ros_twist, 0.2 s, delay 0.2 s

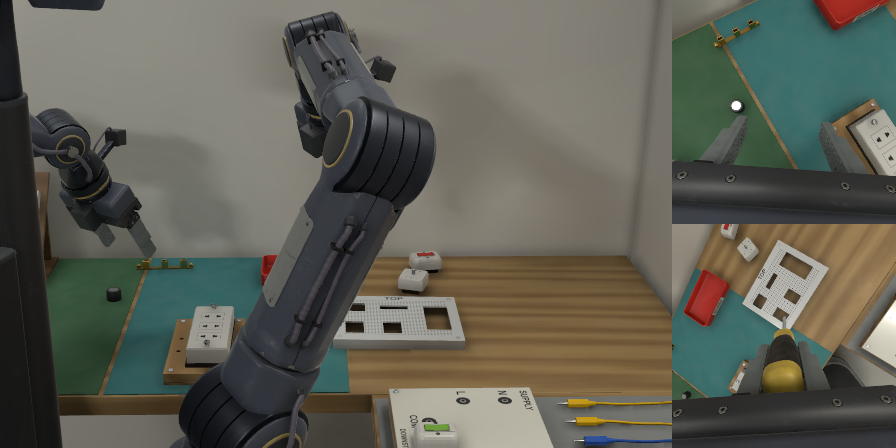R 449 -189 276, 38 -5 -92, -54 -82 -18, 29. L 476 173 132, 48 -14 -86, -26 -97 1, 76. Base. Camera -839 -609 726, 89 30 -35, 32 -95 0

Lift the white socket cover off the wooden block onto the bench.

right_twist: {linear: {x: -0.008, y: -0.092, z: 0.022}, angular: {x: 0.12, y: -0.19, z: -0.32}}
right_gripper: {position: 0.000}
left_twist: {linear: {x: -0.110, y: -0.204, z: -0.040}, angular: {x: 0.01, y: 0.06, z: 0.67}}
left_gripper: {position: 0.076}
cmd_vel: {linear: {x: 0.000, y: 0.000}, angular: {z: 0.00}}
